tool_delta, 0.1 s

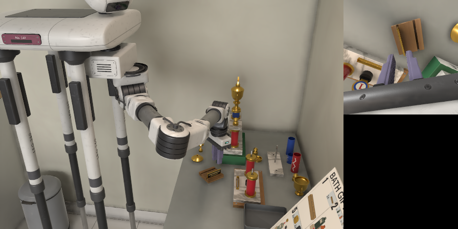R 168 758 1129, -1 100 -1, -47 1 88, 23. Base. Camera 856, -1 44 90, 100 3 0

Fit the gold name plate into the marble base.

R508506522500497497500 B500500500
